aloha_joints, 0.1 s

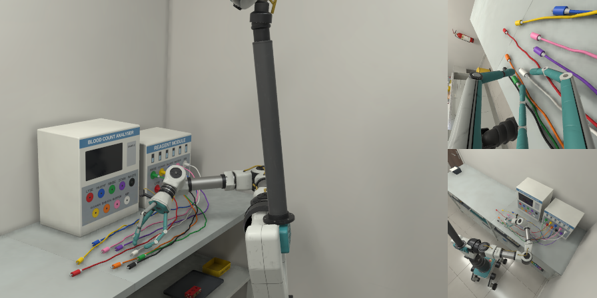R joints 88 87 -83 110 -46 57 -67, 511 -221 938, 22 76 -62, -17 -59 -79, 40, tips 0 -26 199, 23 13 199, -23 14 200. Torso joints 222. Base. Camera -2 1280 1660, 15 -96 -23, -98 -17 6
[1.528, 1.522, -1.446, 1.916, -0.800, 1.003, -1.178, 0.23, 0.000, -0.026, 0.199, 0.023, 0.013, 0.199, -0.023, 0.014, 0.200, 0.222, 0.000, 0.000, 0.000]

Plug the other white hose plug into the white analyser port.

[1.525, 1.520, -1.449, 1.919, -0.802, 0.995, -1.178, 0.21, 0.000, -0.024, 0.199, 0.022, 0.013, 0.199, -0.020, 0.012, 0.200, 0.222, 0.000, 0.000, 0.000]
